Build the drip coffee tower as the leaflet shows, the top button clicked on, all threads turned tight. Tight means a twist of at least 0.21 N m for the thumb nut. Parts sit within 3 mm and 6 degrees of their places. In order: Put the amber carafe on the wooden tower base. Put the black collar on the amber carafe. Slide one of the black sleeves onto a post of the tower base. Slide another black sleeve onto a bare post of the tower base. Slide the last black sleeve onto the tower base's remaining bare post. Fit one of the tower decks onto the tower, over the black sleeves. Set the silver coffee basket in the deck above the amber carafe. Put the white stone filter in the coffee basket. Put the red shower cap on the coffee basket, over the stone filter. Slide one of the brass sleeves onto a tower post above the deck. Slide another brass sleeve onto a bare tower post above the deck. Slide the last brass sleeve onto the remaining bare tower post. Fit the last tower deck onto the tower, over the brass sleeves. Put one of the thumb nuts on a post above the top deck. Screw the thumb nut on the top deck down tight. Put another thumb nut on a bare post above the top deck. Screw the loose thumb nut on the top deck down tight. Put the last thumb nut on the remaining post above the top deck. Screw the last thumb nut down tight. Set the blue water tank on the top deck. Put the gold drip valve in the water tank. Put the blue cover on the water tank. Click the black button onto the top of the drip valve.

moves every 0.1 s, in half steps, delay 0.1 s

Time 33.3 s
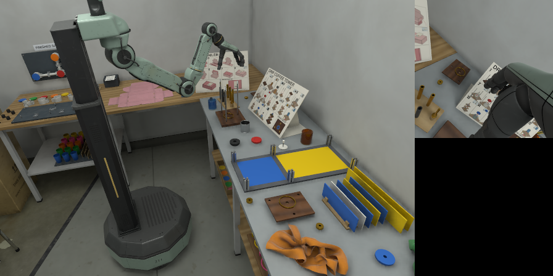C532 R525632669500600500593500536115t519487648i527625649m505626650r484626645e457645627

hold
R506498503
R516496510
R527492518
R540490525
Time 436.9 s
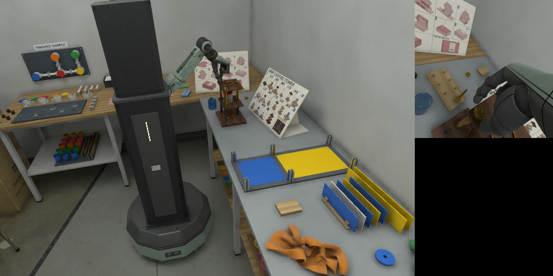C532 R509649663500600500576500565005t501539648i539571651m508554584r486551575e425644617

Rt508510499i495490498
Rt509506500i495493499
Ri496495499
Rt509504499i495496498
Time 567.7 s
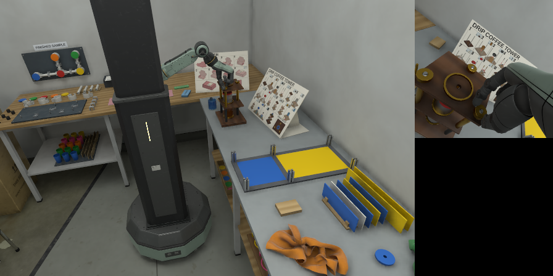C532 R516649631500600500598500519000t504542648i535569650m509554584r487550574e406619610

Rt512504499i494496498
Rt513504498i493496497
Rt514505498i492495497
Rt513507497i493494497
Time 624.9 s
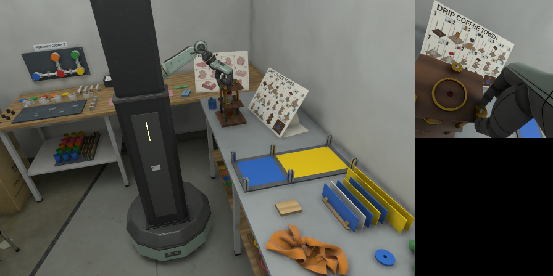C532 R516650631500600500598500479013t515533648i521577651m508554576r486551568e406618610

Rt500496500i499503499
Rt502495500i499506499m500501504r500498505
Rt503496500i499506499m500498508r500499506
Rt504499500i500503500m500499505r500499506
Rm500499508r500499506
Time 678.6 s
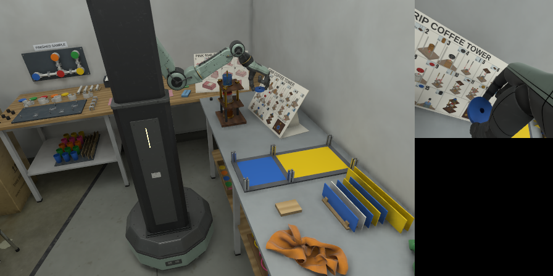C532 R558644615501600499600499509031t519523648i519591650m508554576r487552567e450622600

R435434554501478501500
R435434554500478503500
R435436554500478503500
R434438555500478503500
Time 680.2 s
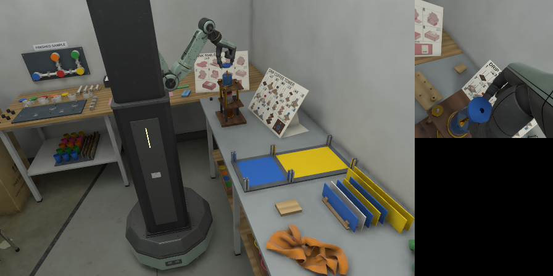C532 R519623648500600500586500552031t519523648i519591650m508554576r487552567e439626607

Rt499513498
R500502500
R503510500500500503500
R503520500
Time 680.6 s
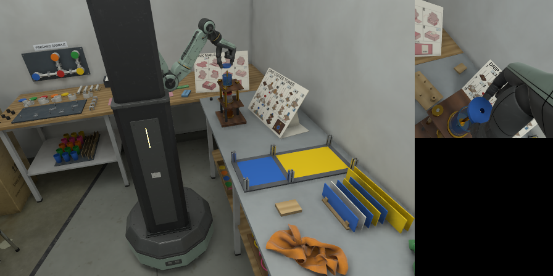C532 R519623648500600500586500552030t518523648i519591650m508554576r487552567e438626607

R503520500
R503514500
R500510500
R500510500
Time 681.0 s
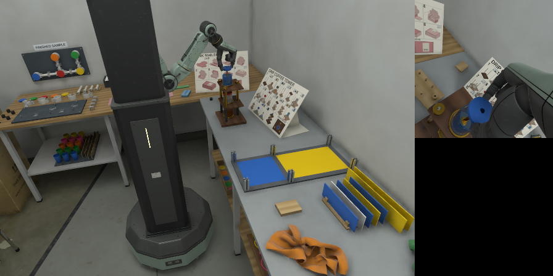C532 R519627648499600500586501552030t518523648i519591650m508554576r487552567e437627606

R500510500
R500510500
hold
Rt502513498
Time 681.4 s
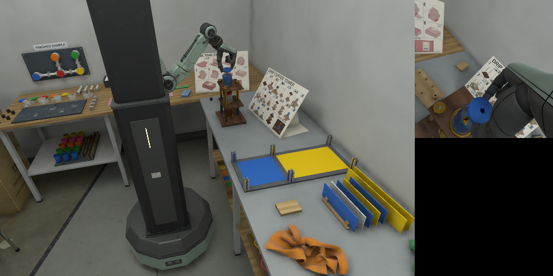C532 R519629648499600500586501552030t518523648i519591650m508554576r487552567e436627606

hold
hold
R500512500
R500522500
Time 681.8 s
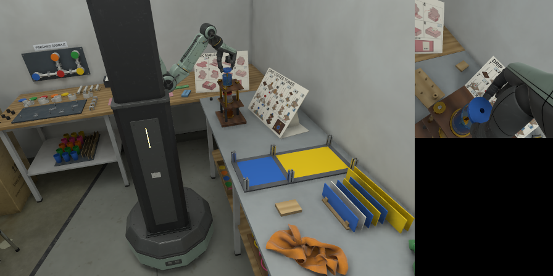C532 R519630648499600500586501552031t519523648i519591650m508554576r487552567e435628605

R499522499
R500516500
R500514500
R499512501
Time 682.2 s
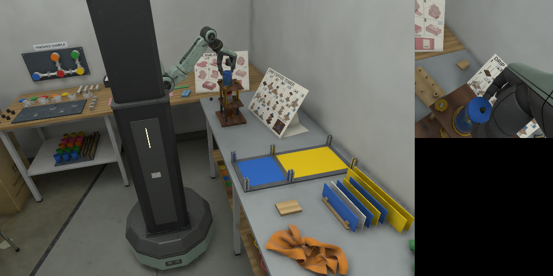C532 R519634648499600500586501552031t519523648i519591650m508554576r487552567e432628604

R500510500
R500508500
hold
R500502500
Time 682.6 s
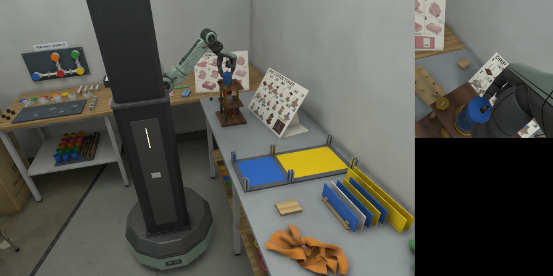C532 R519636648499600500586501552031t519523648i519591650m508554576r487552567e431629604

hold
hold
R500500500499502501500t501510498i501491499
Rt500503500i500497500
Rt500499500i500501500
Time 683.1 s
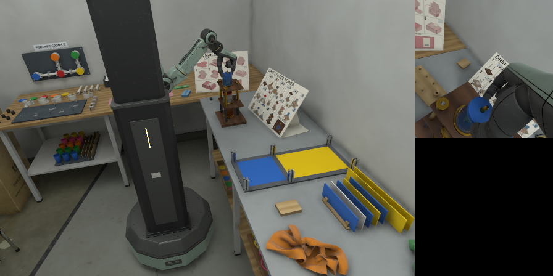C532 R520636648499600500586501551031t519523648i519592650m508554576r487552567e432629604

hold
Rt500499500
Rt500499500i500501500
Rt500497500i500503500
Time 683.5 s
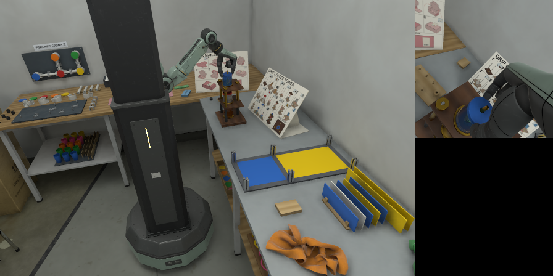C532 R520636648499600500586501551033t519521649i519593650m508554576r487552567e432629604

Rt500492500i500507500m500499504r500499503
Rm500499507r500499506
Rt501495500i500503500m500500507r500499506
Rm500500507r500499507
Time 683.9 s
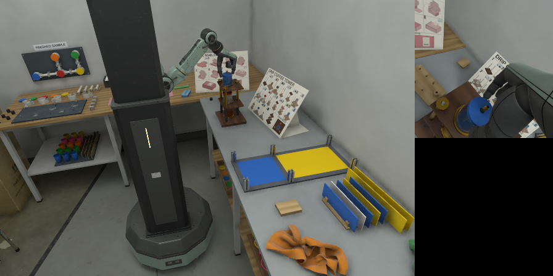C532 R519636648499600499586501551043t518514649i519600650m508553581r487551571e432629604

Ri500499500m500499506r500499506
Rm500499505r500498505
R500498500r500499503
R500494500m500500502
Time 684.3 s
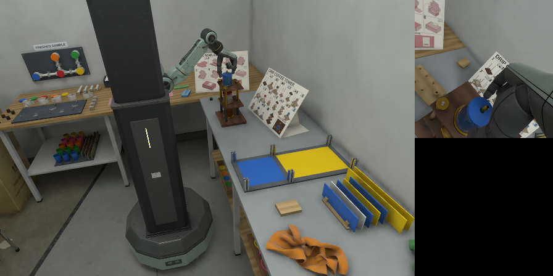C532 R519636648499600499586501551043t519513649i519599650m508552588r487549579e432629604

R499482499
R499470501t500502500i500498500
R499462504t500506500i500494500
R497464511500498500500t500509500i500491500
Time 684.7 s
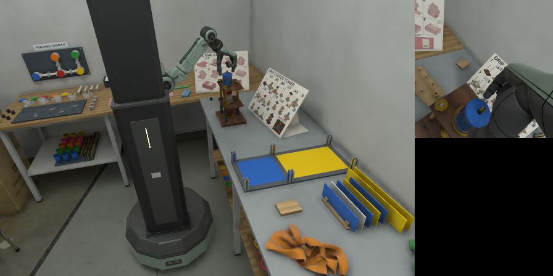C532 R519631649499600500586501551042t519514649i519598650m508552590r487549579e435628606

R490480530t500511500i500490500
R482502550500498500500t500504500i501496500
R476528567500496500500t501520496i503480496m500500497r500500498
R472546576500496500500t500499500i500498500m499500500r500500501
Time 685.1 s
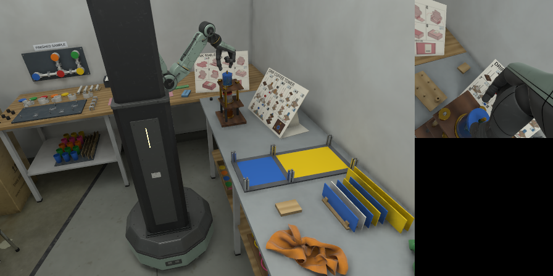C532 R517629656499600499585501552027t519524649i520588650m508552590r487549579e434627609

R470558578500496500500t500500501i499500501m500500501r500500501
R472562576501496499500t500502500i500498500m500500501r500500501
R472564576503496500500t502524494i503477494m500500497r500500497
R473566575503496500500t500502500i500498500m499500500r500499500
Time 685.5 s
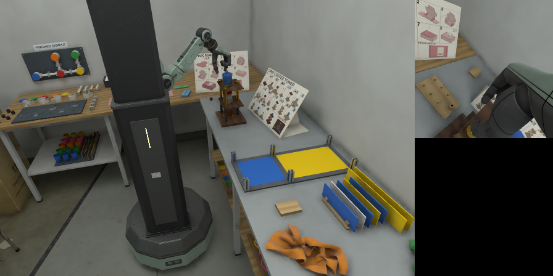C532 R511642674499600499584501555016t520531648i521580649m508552589r487549580e428629611

R473570575501496499500t499492502i498510502m500500501r500500501
R473570575
R473570572501496499500i499507501
R475572571
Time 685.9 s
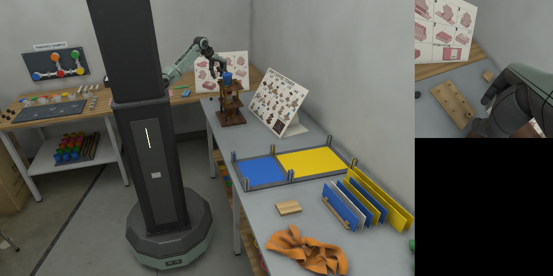C532 R505657690499600499582501557020t519529649i520584650m508552589r487548580e425629614

R476572569503496500500
R476574569
R476576569501498499500
R475576568503496497500
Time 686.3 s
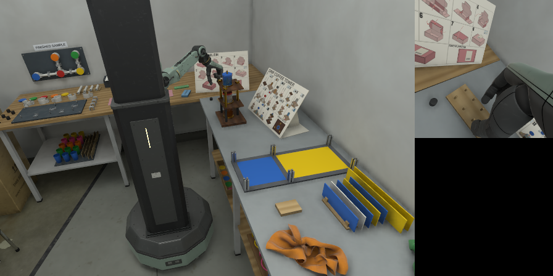C532 R499673705499600499581502559022t519528649i520585650m508552589r487549580e425628619

R477578565
R479580561503498500500
R483578554503498500500
R485574544501498499500
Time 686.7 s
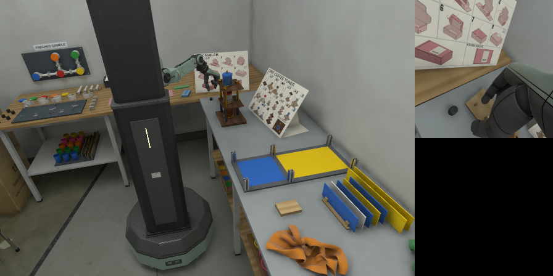C532 R494690719499600499579501561022t519528649i520585650m508552589r487549580e427625627

R490560530501498499500
R494542517
R497528506
R500520500
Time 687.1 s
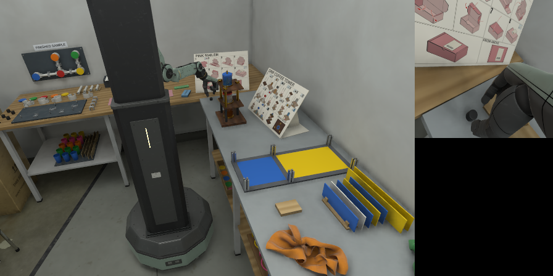C532 R492702725500600500578500562022t519528649i520585650m508552589r487549580e429623632

hold
hold
R500500500
hold
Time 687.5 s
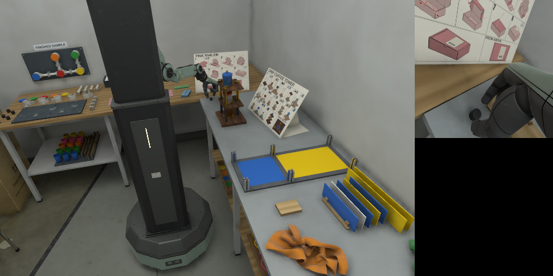C532 R492704725500600500579500562022t519528649i520585650m508552589r487549580e429623632

R500502500
R500512500
R501522501t500503500i500498500
R501522501t500506500i500495500
R500516500t500506500
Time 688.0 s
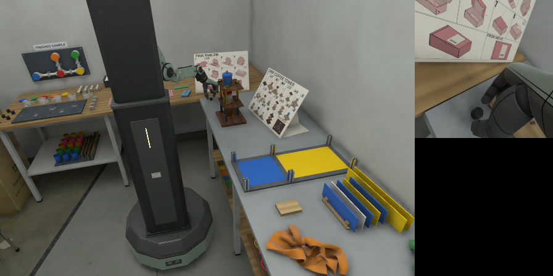C532 R492707725500600500579500562020t519529649i520584650m508552589r487549580e430622634

R500510500t500506500i500495500
Rt500505500i500495500
Rt500504500i500495500
Rt500505500i501495500
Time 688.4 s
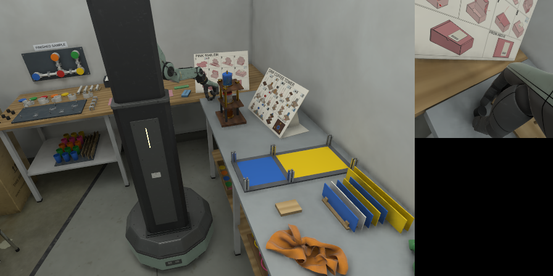C532 R493709726500600500579500562010t519536649i520577650m508552589r487549580e430621634

Rt500505500i501495500
Rt500502499i500498499
Rt501506498i501493498m500500498r500500498
Rt501511496i501489496m500500496r500500496
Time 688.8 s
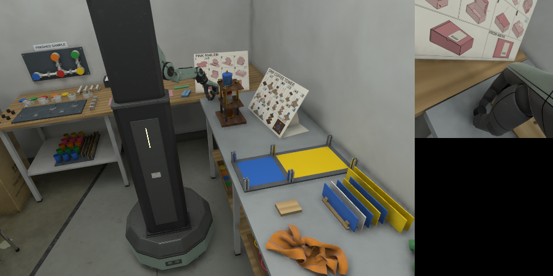C532 R493709725500600500579500562007t519538649i521575650m508552589r487549580e430621634

Rt502513496i502488496
Ri502488496m500500496r500500496
R500496500i502488497m500500496r500500497
R500484500m500500496r500500497
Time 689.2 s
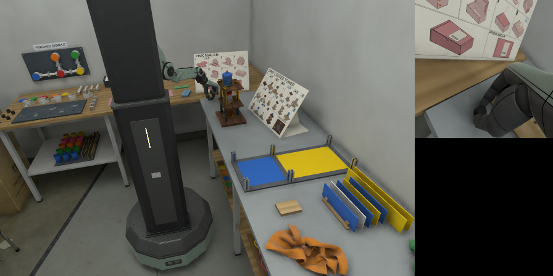C532 R492709725500600500579500562005t519539648i521574650m508552584r487549575e430621634

R501468496m500500496r500500497
R507452479
R513442462500498500500m500500496r500501497
R518432448
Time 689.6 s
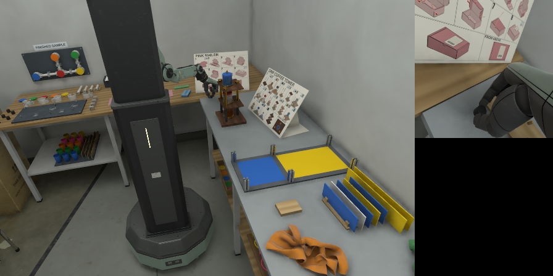C532 R494701723500600500578500562005t519539648i521574650m508553580r487549572e427625628

R523424438m500501497r500501497
R524422436
R524424436499498501500m500501498r500501498
R525422435
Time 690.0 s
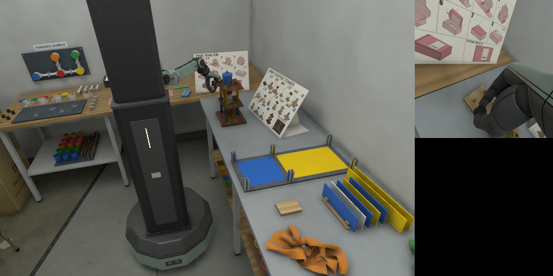C532 R498684709500600501578499563006t519539648i521574650m508554577r487550569e424628617

R525420435
R523420435
R524420436
R525422435497498500500
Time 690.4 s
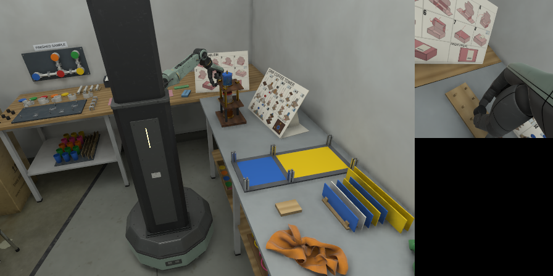C532 R503667695500600501577499563006t519539648i521574650m508554575r487551568e424629612

R525422435
R525422435
R525420435
R524422433499498501500
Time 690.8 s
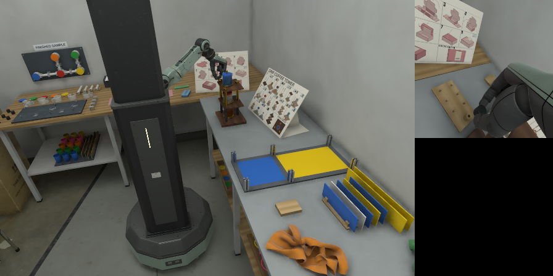C532 R508650681500600501577499564006t519539648i521574650m508554575r487551568e427629610

R525422432
R528422432
R528424432
R527428431
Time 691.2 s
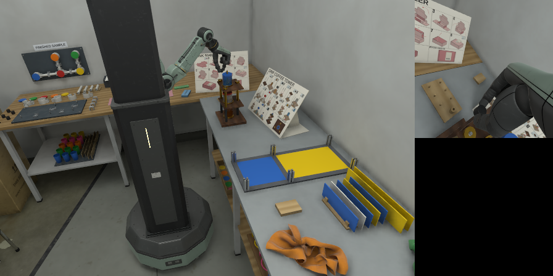C532 R514633666500600501576499565006t519539648i521574650m508554575r487551568e435627610

R527432431499498501500
R524446439
R520464449
R514488466
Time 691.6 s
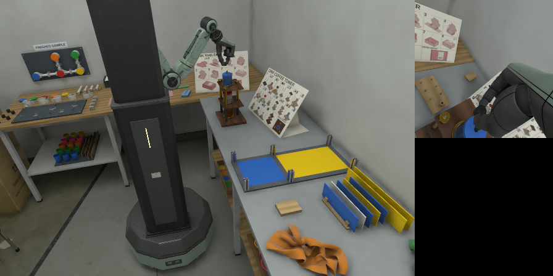C532 R519620652500600501576499565006t519539648i521574650m508554575r487551568e444624608

R507504482
R501514493
R501516499
hold
